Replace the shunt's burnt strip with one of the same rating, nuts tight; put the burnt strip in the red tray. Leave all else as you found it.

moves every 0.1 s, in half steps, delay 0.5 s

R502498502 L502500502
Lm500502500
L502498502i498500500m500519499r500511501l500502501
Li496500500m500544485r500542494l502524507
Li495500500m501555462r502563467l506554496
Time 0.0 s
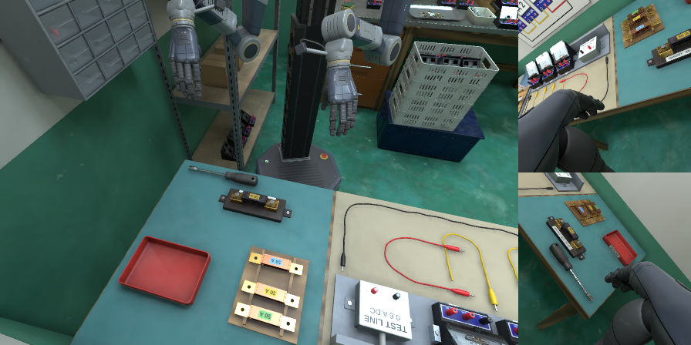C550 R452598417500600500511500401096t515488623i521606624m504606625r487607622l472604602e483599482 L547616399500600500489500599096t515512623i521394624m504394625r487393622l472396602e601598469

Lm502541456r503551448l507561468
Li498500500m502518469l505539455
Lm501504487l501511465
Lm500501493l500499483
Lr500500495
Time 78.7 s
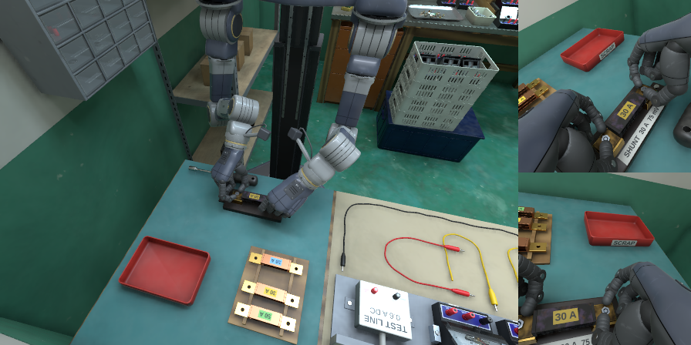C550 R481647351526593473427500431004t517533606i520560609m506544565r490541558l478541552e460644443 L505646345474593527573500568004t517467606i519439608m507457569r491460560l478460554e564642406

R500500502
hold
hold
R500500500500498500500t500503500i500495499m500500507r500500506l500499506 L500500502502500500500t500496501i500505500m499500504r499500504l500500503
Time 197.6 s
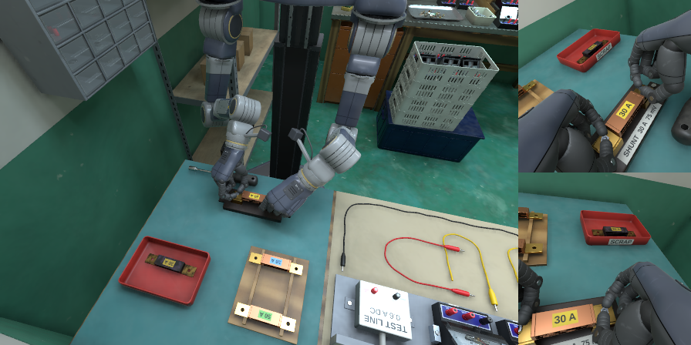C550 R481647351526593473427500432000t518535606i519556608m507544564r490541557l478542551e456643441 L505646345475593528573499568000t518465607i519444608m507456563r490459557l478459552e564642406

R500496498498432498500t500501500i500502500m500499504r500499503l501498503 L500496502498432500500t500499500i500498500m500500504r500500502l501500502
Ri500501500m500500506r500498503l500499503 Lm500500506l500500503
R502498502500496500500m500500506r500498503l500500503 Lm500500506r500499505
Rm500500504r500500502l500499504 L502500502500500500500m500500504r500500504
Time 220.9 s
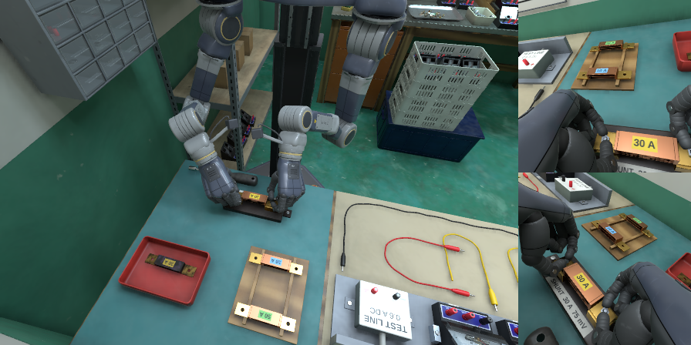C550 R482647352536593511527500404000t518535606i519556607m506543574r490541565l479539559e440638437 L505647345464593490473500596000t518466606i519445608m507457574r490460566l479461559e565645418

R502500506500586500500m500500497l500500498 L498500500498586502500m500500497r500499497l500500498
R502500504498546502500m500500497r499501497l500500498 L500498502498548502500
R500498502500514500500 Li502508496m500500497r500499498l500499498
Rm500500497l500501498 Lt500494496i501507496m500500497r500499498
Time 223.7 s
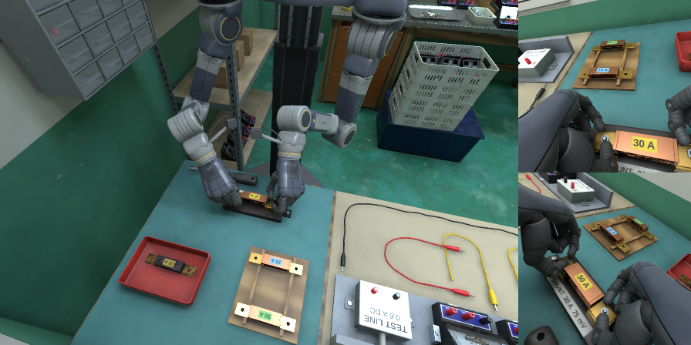C550 R482647352536593511529500404003t518534607i518560608m507543573r490541565l478540558e439637437 L505647345464593489471500596003t517466607i518439608m506457573r490459565l478461558e565645418

R500500506500554500500t501508496i501494496m500500497 L500500502500556500500t501493496i501505496m500500497l500500497
R500500506500584502500t501508497m500500497r500500497 L500500500500586500500m500500497r500500497
R502500506500596502500i502492496m500500497r500500497l500500498 L500500498500596502500t501493497i502508496m500500497r500500497l501500497
R502500506500600500500m500500497l500500498e546514514 L498498500500598502500t500493497m500500497
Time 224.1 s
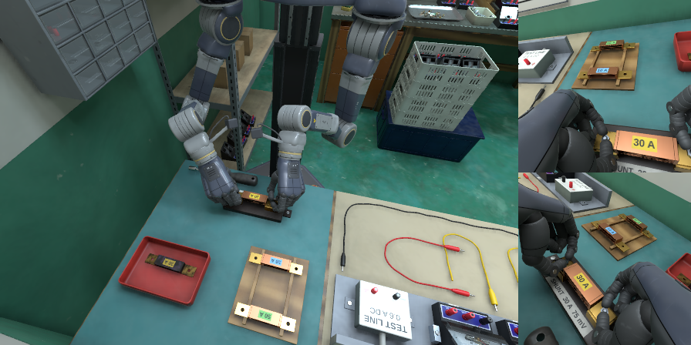C550 R482647352536593511528500404000t518535606i519556608m507543574r490540566l479539559e439637437 L505647345464593490472500596000t518466607i519444609m506457574r490459566l479461560e565645418

R502500506500600500500m500500497r500500497l500500498 L498498500498600502500m500500497r500500497l501499498
R502500504500584500500m500500497l500501498 L498498500498584502500m500500497r500500497l500500498
R502500502498544500500i500492496m500500497r500500497l500501498 L500498502498544502500
L500498502m500500497r499499497l500500498
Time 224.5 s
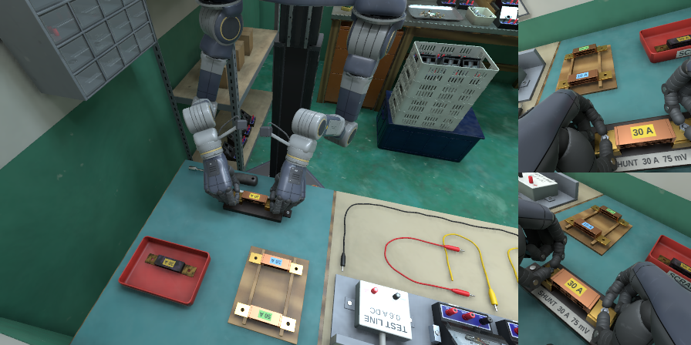C550 R481647352537593498491501400000t518535606i519556607m507543571r490540563l479539556e448642443 L505647345464593505509499600000t518465606i519444608m506457571r490459563l479461557e567645419

R502500502500502500500t501507497m500501498r499501498l500501498 L500498502500502500500
Lm500500497l500499498
hold
Rm500501498r500501499l500501499 Lm500499498r500499499l500499499
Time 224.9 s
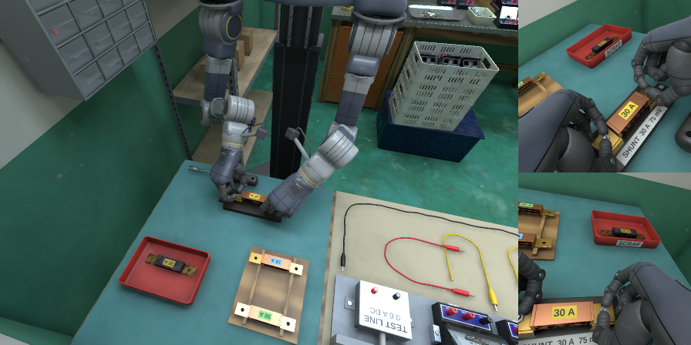C550 R481647352526593474428501430000t518536606i520556608m507543567r491540560l479539554e454643441 L505647345474593527572500570000t518464606i520444608m506456568r491459560l479460554e564642407

hold
L500498504
Rr500502499
hold
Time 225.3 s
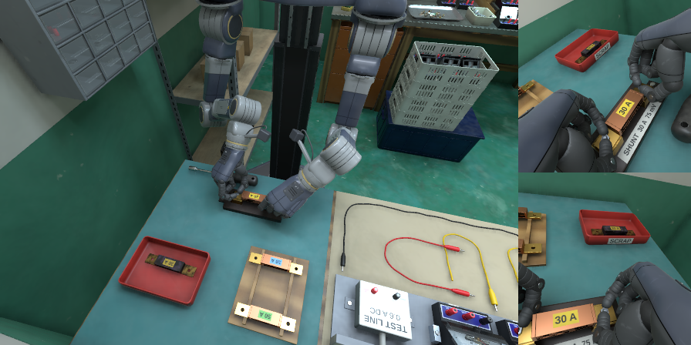C550 R481647351525593472424500434000t517535606i519556608m507544564r490541557l478541551e454643440 L505647345475593529576500565000t518464606i520444608m506456564r490459557l479460552e564642405

hold
R500500502502470500500t501504498i501495497 L502498504500472500500t501496498i500505497
R500500502502440500500t500501500i500499500r500499500 L504498506500440498500t500499500i500501500
R502500500498418500500t500499500i500501500e489502530 L504498506500418498500t500501500i500499500
R502500498498404500500t499497500i500503500 L504500506500404500500t500503500i500498500
R502500498498398500500t499496501 L504500506500400500500t500504500i500497499
R502500496498398500500t500497500i500502500 L502500504500398498500t500502500
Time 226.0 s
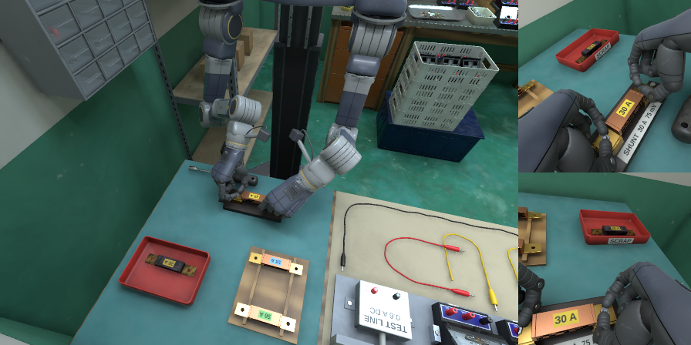C550 R481647351526593473427501432000t517535606i519556608m507545562r490543556l478542551e454643440 L505647345474593528574500568000t518465606i520444608m506455563r490458557l478459551e564642405

R500496496498418500500t499500500 L502498502498418500500
R498496498498458498500t500501500 L500496500496458500500i500498500m500500501r500500501l500500501
Rt500501500 L502498502i499498500m500501505r500502503
Ri499502500m500499505r500499504l500499501 Lm500502507r500502506l501502505
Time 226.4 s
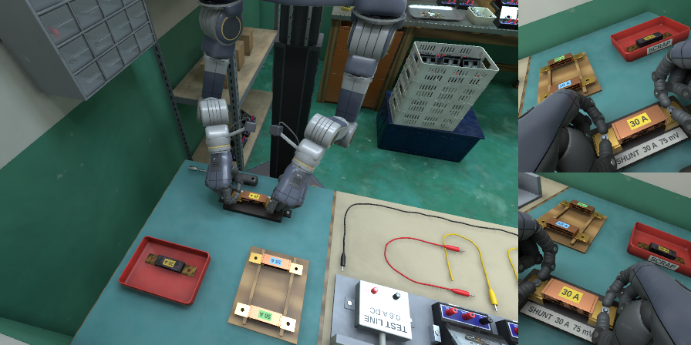C550 R482647352536593495482501402003t518534606i518558608m507545562r490542556l478542551e450643444 L505647346463593508518499598002t517466606i520442609m506455563r490458557l478459551e566645418

Lm500501507r500501505
Rl500499501 Li499500500m500500506r500500504l500501503
Rl500500501 L500500500r500499503l500500503
Rl501500501 L500502500m500499503r500500502
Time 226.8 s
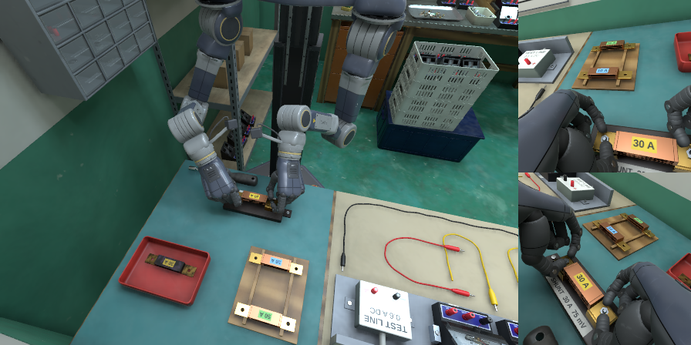C550 R482647352536593512530501404005t517533606i518560608m507545562r490542556l478542551e438637437 L505647345464593489471500596004t517467606i520440608m506456563r490458557l478459552e565645418

Rm500499503r500500502l501500503 Lr500500502
R500498502m500499505r500500503l501499503 Ll500500502
Rm499500505r500500503l500499502 Lr500500501
Rm499500504l501498503
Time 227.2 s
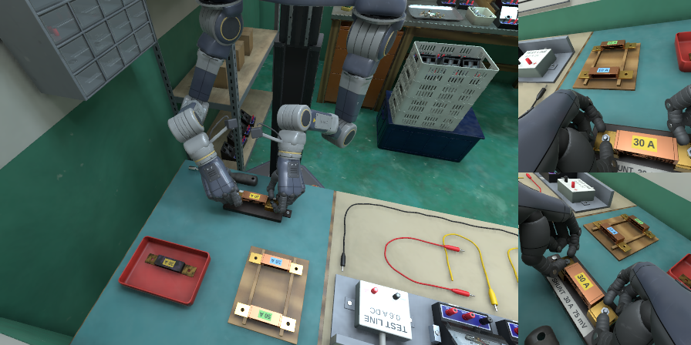C550 R482647352536593511529500404005t517533606i518561608m507544567r490541560l478541552e438637437 L505647345465593489471500596004t517467606i518439608m506457572r490460563l478461556e565645418

Rt500503500i500496500r500499504l500499505 Lt500497501i500503500
Rt500504500i501495500m500500502 Lt500496501i500505500l501500500
R502500502500502500500t500504500i501495500 L502498500502500502500t500496500
Rt500498500i501494500 L502498500502502502500t500501500i501505500
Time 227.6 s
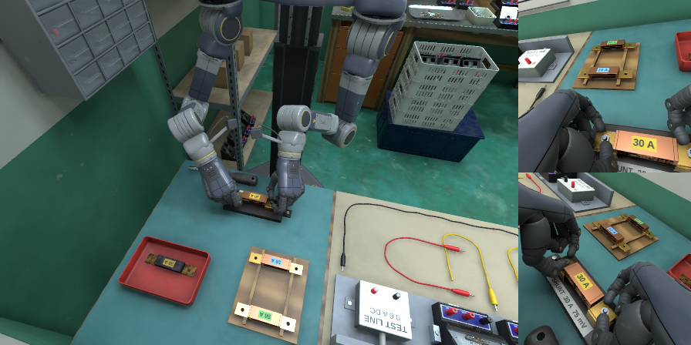C550 R482647352536593511529500404005t517533606i518562608m507543571r490541562l479540555e438637437 L505647345465593489471500596004t517467606i518438608m506456574r490460565l478461559e565645418

R502500500500502500500i500495500 L502500500500502500500t500503500i501505500
Rt500499499i500498498 Li500503500
R502500504500506502500t501504498i501496496m500500498r500500498l501501498 L500500502500508500500t500498498i500501498
R500500506500540502500t501507496i501494495m500500497r500500497 L500500502500540500500t500495498i500502498m500500497r500500498l500500498
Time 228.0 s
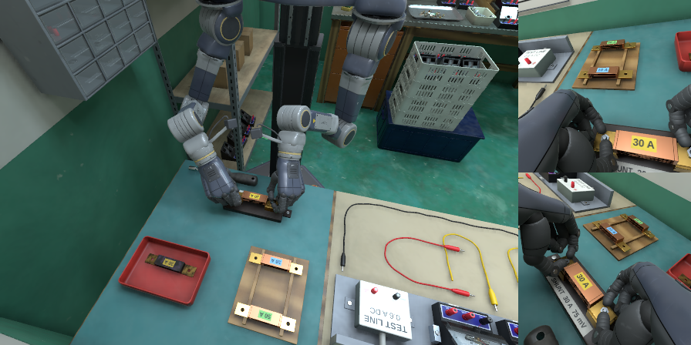C550 R481647352536593511529500404000t517535606i518558608m506543574r490540566l478539560e438637437 L505647345464593489471500596001t517465607i518442608m506456574r490460566l479461560e565645418

R500500506500578500500t501507497m500500497l501500497 L500500500500578500500i501503498r500500497
R502500506500598500500t500507497i501492496m500500497r500500497l501500497 L500500500500596500500i501505498m500500497l500500497
R502500506500602500500m500500497r500500497 L498500498500602500500t500495498i501506497m500500497r500500497
R504500506500602500500m500500497r500500497l500500498e526504491 L498500498500604502500i501507497m500500497r500500497l501500498
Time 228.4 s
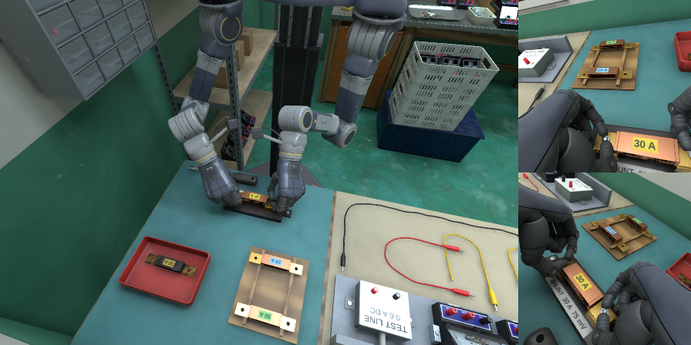C550 R482647352536593511527500404001t517534606i519556608m506543574r490540566l478539560e439637437 L505647345464593490473499596001t517467607i519445608m506456574r490460566l479461560e565645418

R504500506500598500500m500500497r500500497l500500498 L498498500498598502500t501494497i501507496m500500497l501499498
R504500504498564500500m500500497l500500498 L500498500498562502500t501493497i502508496m500500497r500500497l501499498
Rm500500497r500501497l500501498 L502498502500524502500
R502500502500504500500 L502498504500504500500i501507496m500500497r500499497l500500498
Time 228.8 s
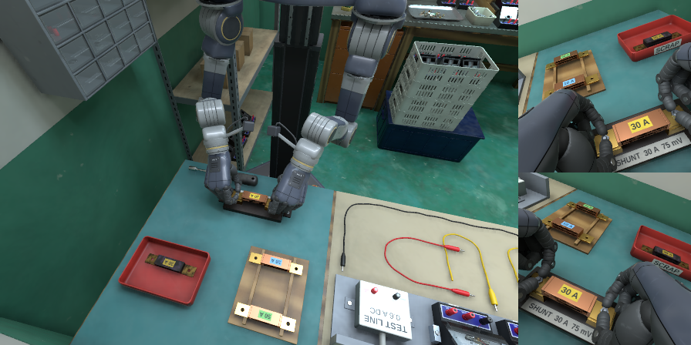C550 R481647352535593489469501405000t518535606i518556608m506543570r490540562l479539556e450643444 L505647345465593512530499595000t517465606i519444608m506456571r490460563l479461557e566645418

Rt501505498i502493496m500500497l500501498 Lt500494497i500506497m500500497l500500498
Ri501494497m500500498 Lt500495497m500500498
R502500502500492500500t500502499i500498499m500501500l501500500 L502500502500490500500t501498499i501502499m500500501r500500501l500500501
R502498502500478500500t500499500i500501500m500500502r500500501l500499501 L502500504500478500500t501501500i501500500
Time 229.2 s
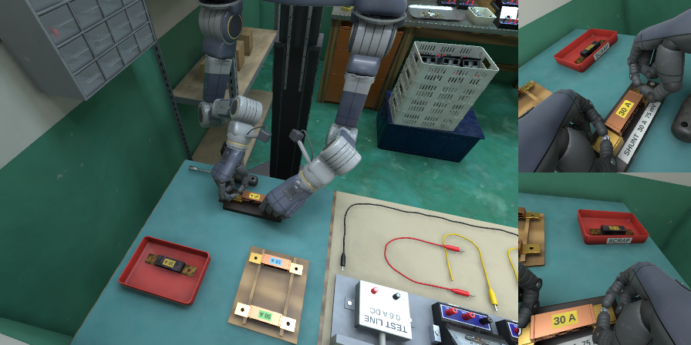C550 R481647351524593471423500437000t517535606i518556608m506543567r491540559l479540554e454643440 L505647345476593529577500563000t518465607i519445608m506456567r490460560l479460554e563642405

R502500502502448500500t500498500i500502500 L504500504500450498500t500502500i500498500m500500502r500501501
R500500500502420500500t500496502i500503500l500500501e493504534 L504500506500420498500t500504500i500497500
R500498498498408500500t500498500 L504500506500406500500t500502500i500497500
R500498498498404500500 L502500504500404500500
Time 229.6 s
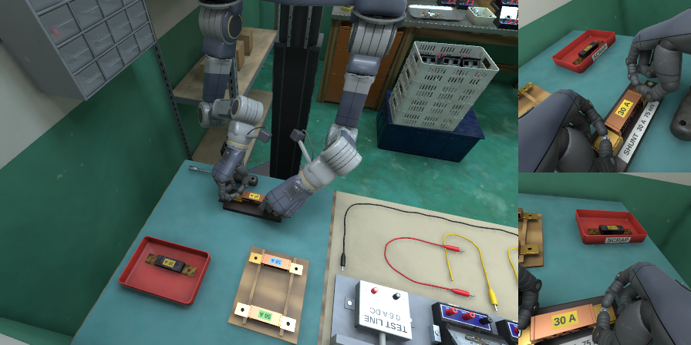C550 R481647351524593471423500436000t518535606i519556608m506543564r491541557l479541552e454642439 L505647345476593529577500564000t517465607i519444609m506456564r490459558l479460552e563642404

R500500496498404500500i499502500e423472465 L500500504500404500500i501498499
R498498496498410500500m500500503r500500502l500500502 L500498502498408500500i500498500r500500501
R498496498500442500500m500500505r500499504 L500496502498440500500m500501504r500500502l501501502
R502496500500478500500t500500501i500501500m500500505r500499504 Li499499500m500500506l501502503
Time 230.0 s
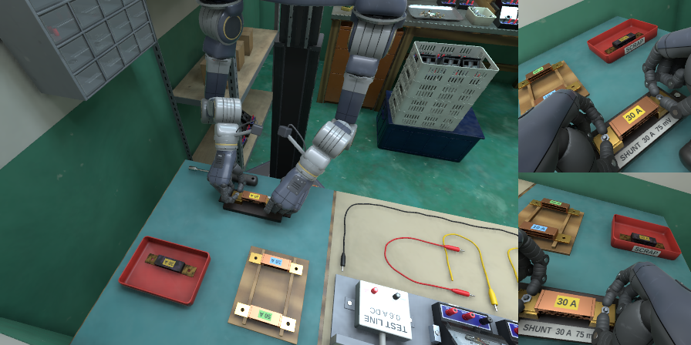C550 R482647352534593486459501409004t518533606i518559608m506543566r491541558l479540553e453643445 L505647346466593516541499591003t518467606i519442609m506456566r491460559l479460554e565644414

Rm500500504r499500504l500500502 L504500502500496500500r500500502
Rr500500502 Lm500500503r500500502l500500502
Rm500500502r500500502l500500502
Ri500499499r500500501 Lr500500502
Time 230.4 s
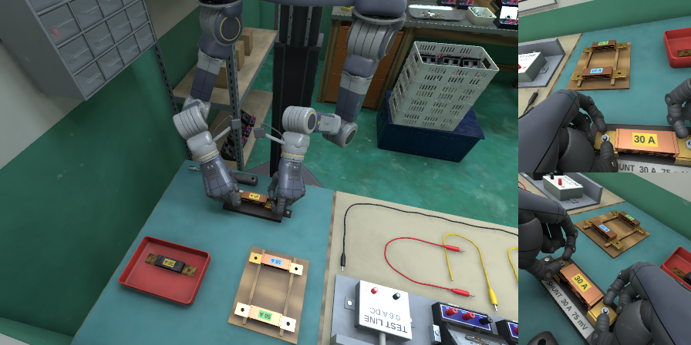C550 R481647352536593509525500403005t518533606i518561608m506543567r491541560l479540554e440638439 L505647345464593491475500597004t518467606i520439608m506456566r491460559l479460554e566645419

R500500502t500505500i501494500m500500502r500500502l501499503 Lt500495500i500505500m500500502r499500504l500500502
R500502502 L500500500500502500500l500500502
R500502502500502500500 L500500500500504500500i500505500
Rt500497500i501494500 Lt500503500i500505500
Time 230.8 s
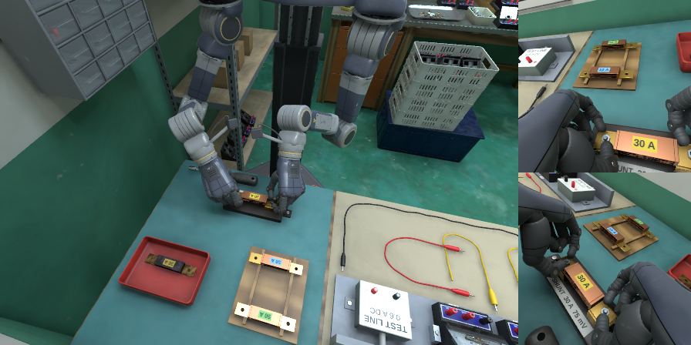C550 R482647352535593511529500404005t518533607i518562608m506543572r490540564l478540557e437637437 L505647345464593489470500595005t518467606i519439608m506457572r491460562l479461557e565645418

R502500500500502500500t500499499i500497498 L502500500500502500500i500501500
R502500500500502500500t501503497i501494496m500500497r500500497l500500498 Lt500499498i500503498m500500499r500500499
R502500504500524500500t501507496i501494495 L500500502500524500500t500494497i501505496m500500497r500500497l501500498
R500500506500562500500m500500497l500500497 L500498500500564500500
R502500508500588500500t500508496i501492496m500500497r500500497 L500498500500590500500i501506496m500500497r500500497l501500497
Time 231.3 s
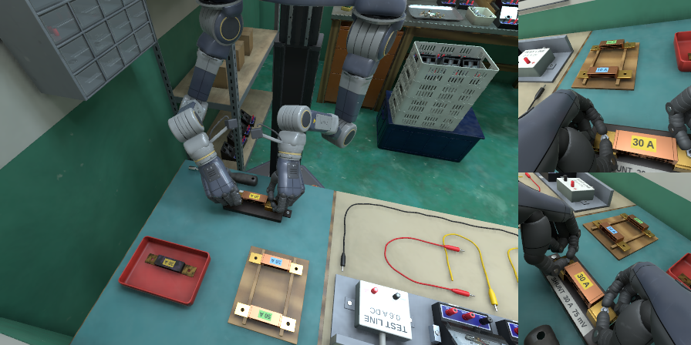C550 R481647352536593511529500404000t518536607i519557609m506543574r491540566l479539559e438637437 L505647345464593490472500596000t518464607i519443608m506457574r490460566l479461559e565645418

R502500506500598500500t500508497m500500497l501500498 L500498498500596500500t501492497i502508496m500500497r500500497
R502500506500598500500m500500497r500500497l501501498 L500498498500598500500m500500497l501500497
R502502508502598500500 L498498500498600502500m500500497r500500497
R502500506500576500500m500500497r499500497l500500498 L498498500498578502500
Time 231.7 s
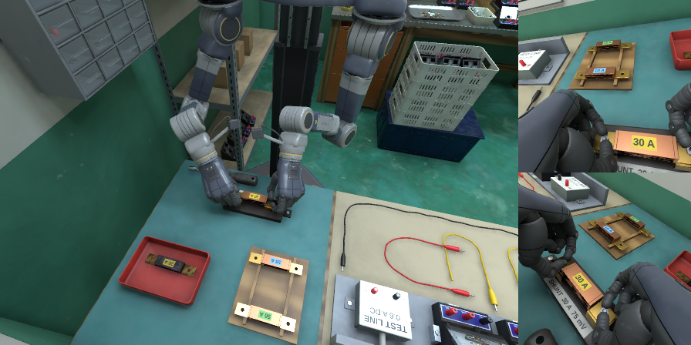C550 R481647352536593508521500402000t518535606i519555608m506543572r491540564l479539558e440638439 L505647345463593493480499598000t518466606i519445608m507457573r490460565l479461559e566645419

R502500504500538502500e491492472 L500498500500536502500m500500497r500499497l500500498
R502500502500510500500m500500497r500501497l500500498 L500498502500508500500
Rt501506497i502492495m500501498r500501498l500501498 Lt500494497i500507496m500500497r500499498l500499498
Rt501505498i501493496m500501498 Lt500493496i500508495m500499497r500499498
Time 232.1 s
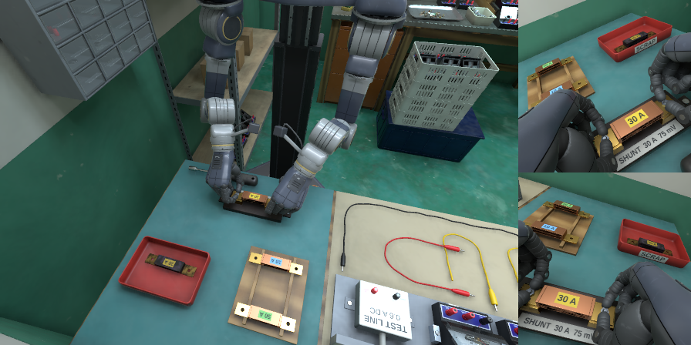C550 R481647351533593482452500412000t517535606i518556609m507543568r491540561l479540555e454644445 L505647345468593519548499588000t518465606i520444608m507456569r490460562l479461556e565644413

Rt501504498i501494496r499501499l500501499 Lt500494497i500507496
Rt501505498i501493496m500501499l500501499 L502498502t500496498i500505497r500499499l500499499
Rt501506497i502492495r500502499 Lt500497498i501504498r500498499
Rt501505498i502493496 Lm500500501r500499500l500499500
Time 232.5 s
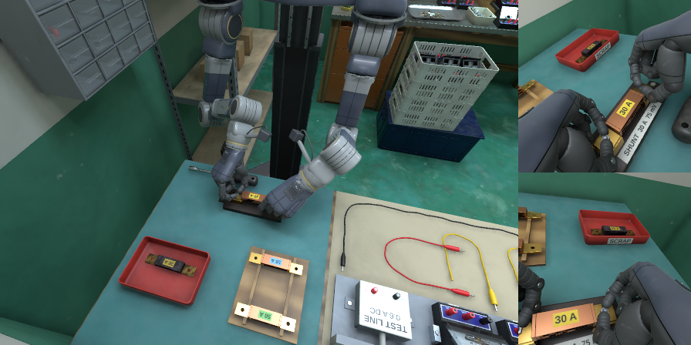C550 R481647351525593472424500435000t517535606i518556609m507543565r490540558l479540553e454642440 L505647345476593529576500566000t518465607i520445608m507456566r490460559l479461553e564642405

Rt501506497i502492495 Lt500496498i501505497
R502500502t500507497r500501500 Lt501497498i501504497
Ri501491495 Lt501496498i501505497
R502500502500494502500t500505497i500493496 L502498504500496500500t501497498i501504497
R502500502500470500500t500502499i500498499 L504498504500472500500t500499499i500501499
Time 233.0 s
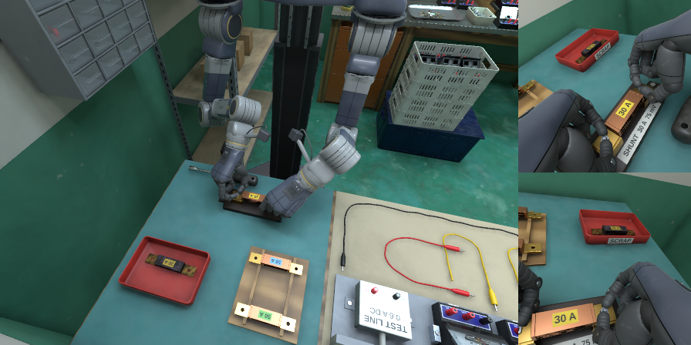C550 R481647351525593472425500434000t518535606i519556609m507545563r490541556l478542551e453642440 L505647345476593529575500566000t518465607i519445608m507455563r490458557l478459551e564642405

R502500500500444500500t500499500i500501500 L504498504500444500500t500501500i500499500
R502500500500420500500t500498500i500502500r500499500 L504500506500420500500t500503500i500498500
R500500498500404500500t500496500i500504500e462494505 L504500506500404500500t500505501i500497500
R500500498498400500500t500497500 L504500506498400498500t500502501
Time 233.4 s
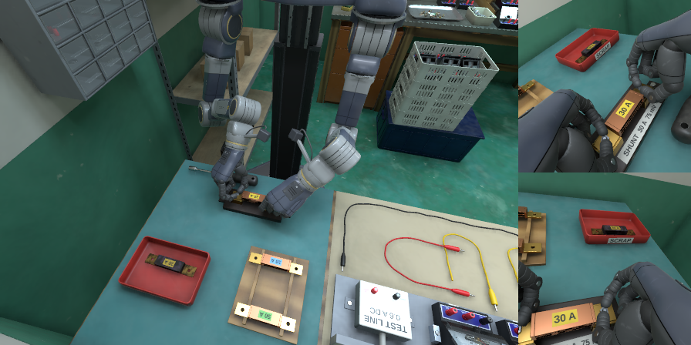C550 R481647352525593472425500434000t518535606i520556608m507545563r490543556l478542551e454643440 L505647345476593529575499566000t518465606i519444608m507455564r490458557l478459552e564642405

R500500496498400500500t500499500 L502500504498400498500
R500498496500418498500t500501500 L500498502498418500500t500499500
R500496498500458498500 L500496502498456502500i499498500m500501504r500501504l500501503
Lm500500506
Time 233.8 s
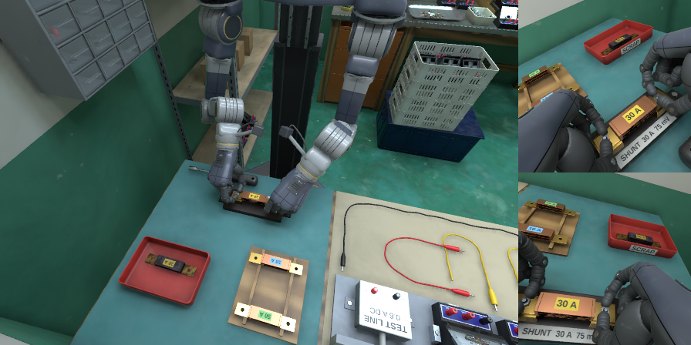C550 R482647352534593484456501410002t518535606i520557609m507545563r490543556l478542551e454643445 L505647346467593518545499589001t518466606i519443609m507455564r490458557l478459552e566644415

L502498502m500500506
Lm500500504r500500502l500500502
R502500502t500504501i499495500m500499512r500498510l501497509 Lt500495499i501505499m500501505r500501505l501501505
R502500502 L500500500500502500500t500495500
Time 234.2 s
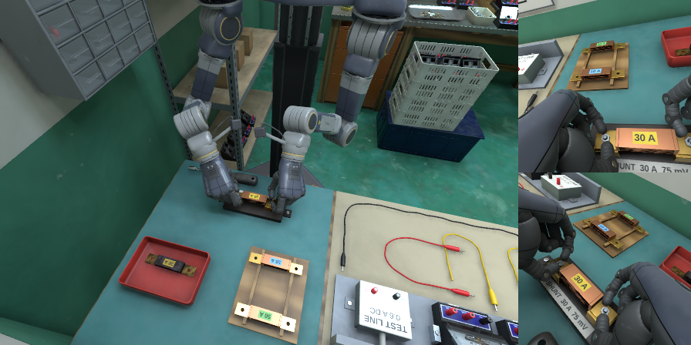C550 R482647352536593510525501403005t518533606i520560608m507545563r490542556l478542551e439637438 L505647345464593491476500597004t518468607i519441608m507455564r490458557l478459552e566645419

Rt500504500i500494499 Li501506500
R502498502498502502500t500498499i500499499 L502500502502502498500t500502500i500505500
R502500502498504502500t500501498i501496497m500500499l500501499 Lt500502499i500501499
Rt500503497i501494496m500500497r500500497l500500498 L502502502500504500500t500498498i500503497m500500499r500500499l500500499
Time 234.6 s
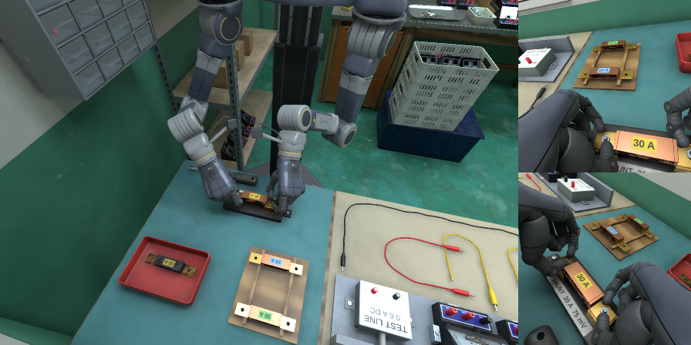C550 R482647352536593511529500404005t518533606i519560608m507545563r490542556l478542551e438637437 L505647345464593489471500596005t518467607i518439609m507456570r490459561l478460555e565645418

R500500502500508500500l501500497 L502500502500510500500t501494497i501505496m500500497r500500497l500500497
R500500504500544500500t501505498i501493497m500500497r500500497l501500497 L500500502500544500500t501493496i501507496l501500497
R500500506500582500500t501506498m500500497r500500497e560530542 L500500500500580500500t500495498i501506498m500500497r500500497
R500500506500598500500t501507497i502492496m500500497r500500497l500500497 L500500498500598502500t500494497i501507497m500500497r500500497l501499498
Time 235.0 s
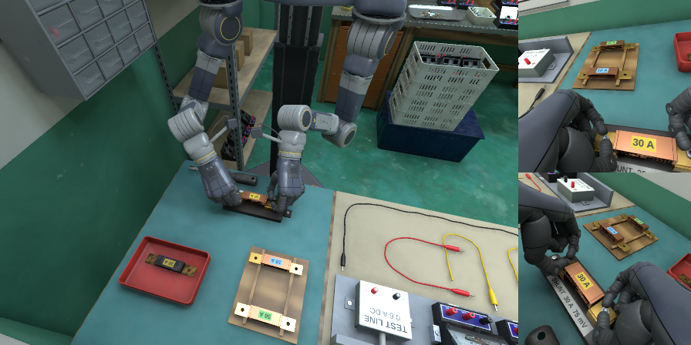C550 R482647352536593511529500404000t517536607i518557609m507544574r490540566l479539560e438637437 L505647345464593490472500596000t518464607i519444609m507457574r490460566l479461559e565645418

R502500508500600500500m500500497r500500497 L498500498500602502500m500500497l500500498
R502502508502602500500m500500497r500500497l500500498 L498500500498602500500t500493496i501508496m500500497r499500497l500500498
R502500506500596500500m500500497r500501497l500501498 L498498500498596500500m500500497r499500497l500500498
R502500504498560500500i500491495m500500497 L498498502500560502500m500500497l500499498
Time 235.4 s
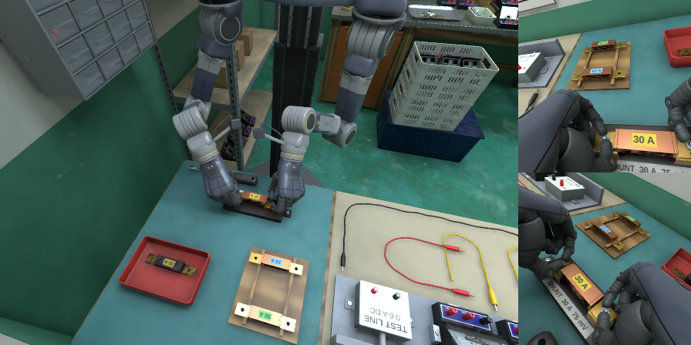C550 R482647352537593505514500401000t518535605i519556608m507544571r490540563l479539557e442639440 L505647345464593496487499599000t518465606i519444608m507457572r491460563l479461557e566645419

Rm500500497l500501498 Lm500500497r500499498l500499498
Rr499501499l500501499 L502498504498502500500i501506496m500500497r500499498l500499498
R502500504502500500500 Li501507496m500499498
Rm500501499r499501499l500501499 Li502508495r500499499l500499499
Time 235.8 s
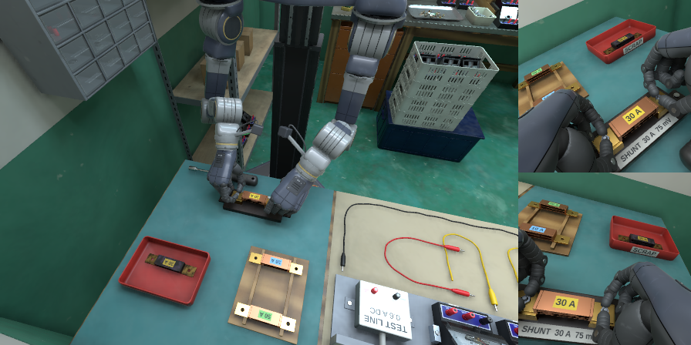C550 R481647352530593479442500419000t518536606i520556609m507544567r491540560l479539554e454643444 L505647345471593522559499581000t518465606i519444608m507457568r490460560l479461555e565644411

R502500504500500500500 Lm500498499r500498499
hold
Ri502492495r500501499
R502500504500494500500t500503499i501496498r500501500 L502498504500494500500t500497498i500504498m500501500
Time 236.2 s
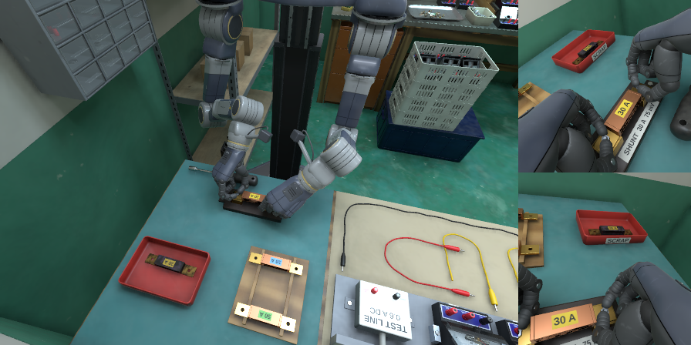C550 R481647351524593471423500437000t518535606i518556609m507544564r490541557l479540552e454643439 L505647345477593529578500563000t518465606i519444608m507457564r490459557l478459552e563642404

R502498504500484500500t500499500i500501500r500500501 L502498504500484500500t500501500i499500500r500501500
R502500502502458500500t500498500i499502500r500499500e497504528 L502500506500460498500t500502500i500498500
R500500500502426500500t500496500i499503500 L504500506500428498500t500504502i500497500
R500500500500410500500t500497500i499503500 L504500506500408500500t500502500
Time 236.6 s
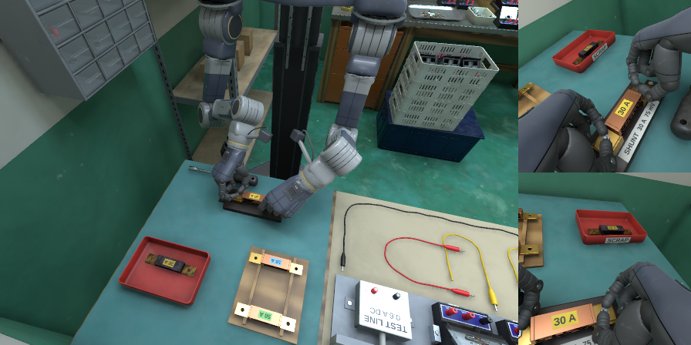C550 R481647351523593471422500437000t518535606i518556609m507545563r490542557l478541551e454643439 L505647345477593529578500563000t518465606i519444608m507455563r490458556l478459551e563642405

R502500498498406500500t500499500e456490500 L502500504500404500500i500498500
R500500496498404500500i500501500 L502500502500404500500
R500500496498404500500 L502500502500404500500
R500498496498428498500 L500498502498430500500i499498499m500501505r500500503l500500502
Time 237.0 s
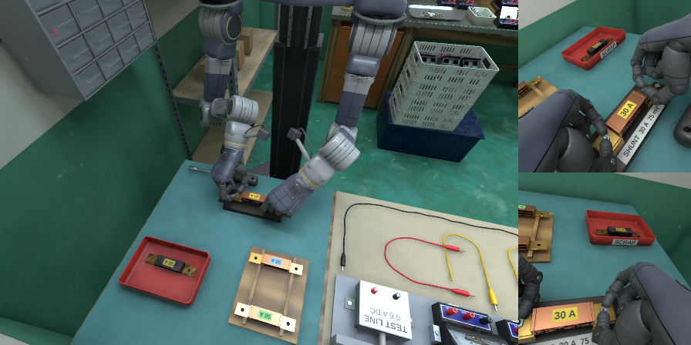C550 R481647352528593476433500426001t518535606i518557608m507545563r490542557l478541551e454643442 L505647345473593525567499574001t518465606i519443608m507456563r490458556l478459551e564643409

R502496500500468498500 L500496502498468500500m500502507r500501504l500501503
Ri500501500m500500501r500500501l500500501 Lm499500509r500501507l501503504
Ri500502500m500499505r500499504l500499503 Ll501502505
Ri500501500m500498507r500499503 Lm500499504r500500504l500500503
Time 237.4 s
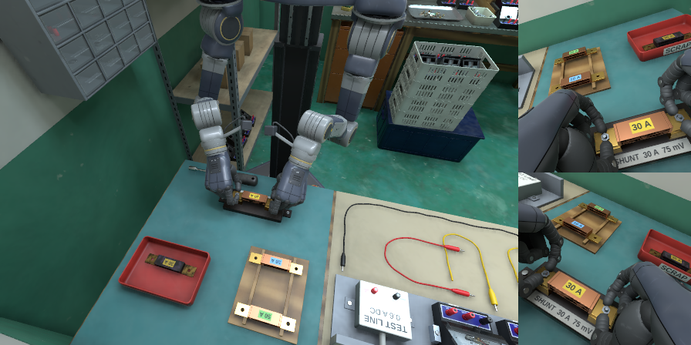C550 R482647352537593500497501400005t518533606i518560608m507545563r490541556l478541551e445641443 L505647346463593502503499600004t518467606i519440608m507456563r490458556l478459551e567645419

Rm500499505 Li500501500m500500502l500500503
Rm500500503r500500502l500500502 Lr500500502
Rt500500501m500500502l500500502 L500500500m500500501
Rm500500503r500500502l500500503 Ll500500501
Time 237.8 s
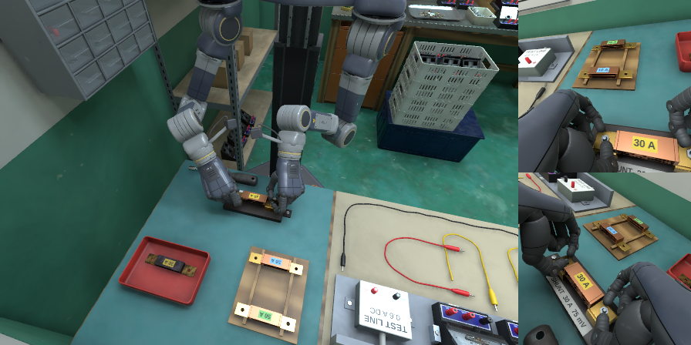C550 R481647352536593511529500404005t518533606i518560608m507545563r490541556l478541551e437636437 L505647345464593489471500596004t518467606i518438608m507457570r490459560l478460554e565645418

Rr500500502 Lt500500501
Rr500500502
Rr500500502l501500501
Rt499505500i500495500m499500502r500500504l501499503 Lt500495500i501505500r500500501
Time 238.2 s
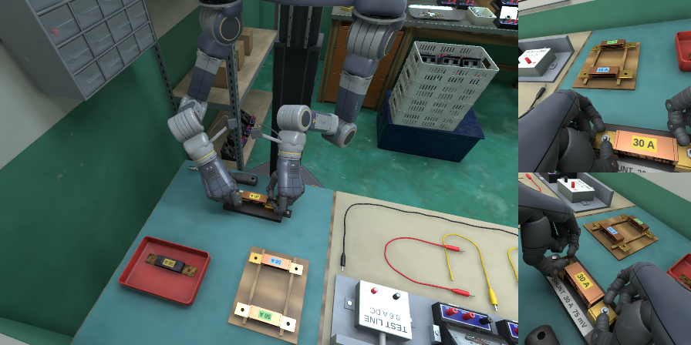C550 R482647352536593511529500404005t518533606i518561608m507544570r490540560l478540554e437637437 L505647345464593489471500596004t518467606i518438608m506457573r490460565l478461558e565645418

R502500500r500500503
Rt500504500i501494500 L502500502500502500500i500505500
R500500500500502500500t500497500i501494500 Lt500503500i500505500
Rt500498499i500499499 L502502500500502500500t500502499i500502499
R502500502500502500500t500502497i500497497m500500499r500500499l500500499 Lt500498497i501504497m500500498r500500498l501500499
R502500504500512502500t501506496i501495496m500500497r500500497l500500497 L502500502500512500500t501494496i501505496m500500497r500500497l501499497
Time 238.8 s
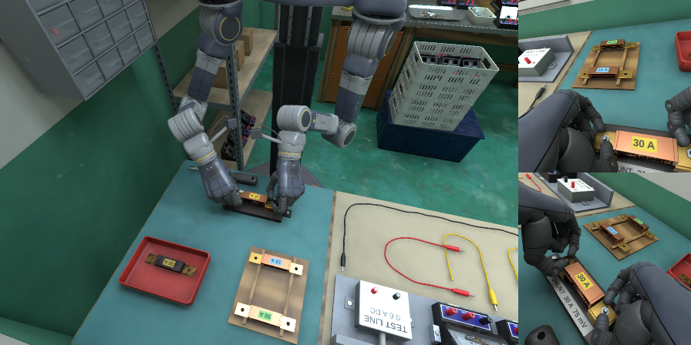C550 R482647352536593511529500404004t518534607i518561608m507543573r490540564l478540558e437637437 L505647345464593489471500596003t518466607i518440608m506457574r490460566l478461559e565645418

R500500504500546502500t501506497l501500497 L500498500500548500500t501493497i501506497m500500497
R500500506500580500500i501494497m500500497r500500497 L500498498500580500500t500493497i501507496m500500497r500500497l501500497
R502500506500596500500t501507497i501492496m500500497r500500497l501501498 L500498498500594502500m500500497r500500497l500500498
R502500506500600500500m500500497l501500498 L498500498498598500500t500493497m500500497l500500498
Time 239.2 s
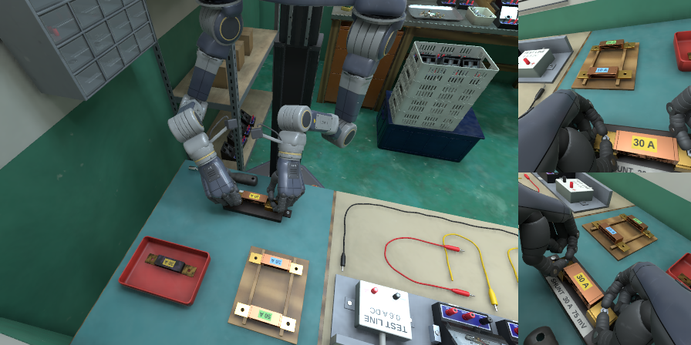C550 R482647352536593511528500404001t517534607i519556609m506543574r490540566l479539560e437637437 L505647345464593490472500596000t517466607i519444608m506457574r490460566l478461559e565645418

R502500508500598500500m500500497r500500497l500500498e527504487 L498498498498600500500m500500497r500500497l500500498
R504500506500590500500m500500497r500500497l500500498 L498498500500590502500
R502500504500554500500m500500497l500500498 L500498500500554502500m500500497r500500497l500499498
hold
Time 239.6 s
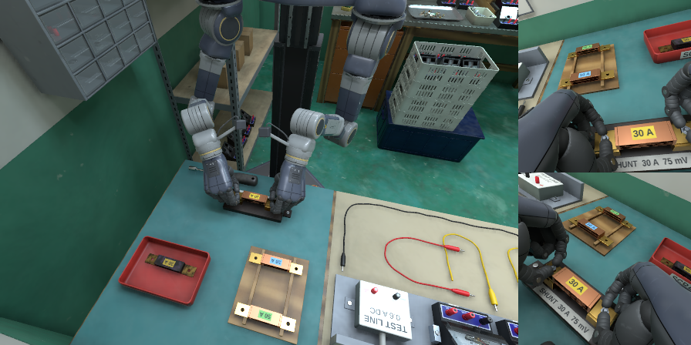C550 R481647352537593498495500400000t518535605i519556608m506543571r490540563l479539557e446641443 L505647345463593503505499600000t518465606i519444608m507457571r490460563l479460556e567645419

R502500502500502500500m500500497r500501498l500501498
Lt500492496i502508496m500499498r499499498l500499499
hold
R502500502500494500500t500505498i501494497m500501500 L502498502500494500500t500495497i501505497r500499499
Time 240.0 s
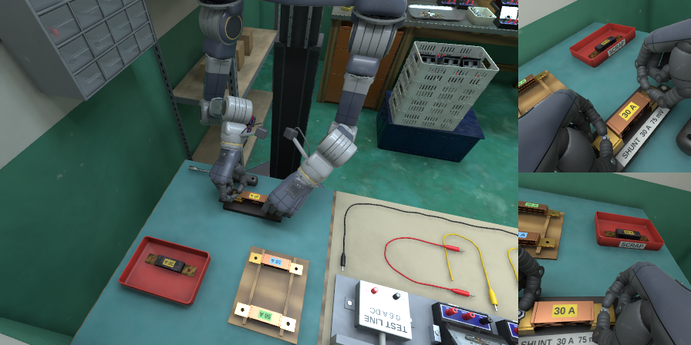C550 R481647351527593474430500429000t518535606i518556608m506543567r490540560l479540554e453643441 L505647345474593527570499571000t518465606i519444608m507456567r491460560l479460554e564643407

R502500502500468500500t500501499i500498499m500500501 L502498504500468500500t500499499i499502499m500501501r501500501
R502500502500440500500t500499500i500501500r500500501l500500501 L504500506500440500500t500501500i499499500r501501501l500501501
R502500500500418500500t500497501i500502500 L504500506500418498500t500503501i499497500r500501501
R502500498500404500500t500496500i500503500e458490504 L504500506500406498500t501504500
